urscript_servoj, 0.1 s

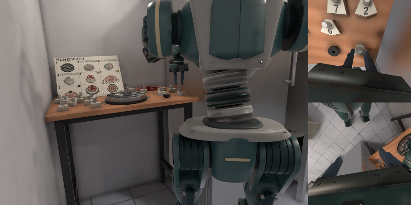R joints 132 16 -85 101 -46 97 -90, 288 1 1263, 0 0 -100, 0 100 0, 110. L joints 75 14 -63 45 -116 95 48, 624 173 957, 0 0 -100, 37 -93 0, 30. Torso joints 440. Base. Camera -672 137 1131, 96 15 -22, 14 -99 -4
servoj([2.3101, 0.2788, -1.4811, 1.7646, -0.8108, 1.6913, -1.5734]) # right
rq_move(0) # right
servoj([1.3147, 0.2520, -1.1075, 0.7877, -2.0268, 1.6655, 0.8374]) # left
rq_move(186) # left
set_torso([0.440])
set_base([0.000, 0.000, 0.0000])

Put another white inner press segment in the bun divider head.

servoj([1.3068, 0.2536, -1.1091, 0.7935, -2.0280, 1.6598, 0.8412]) # left
set_base([0.000, 0.000, -0.0002])
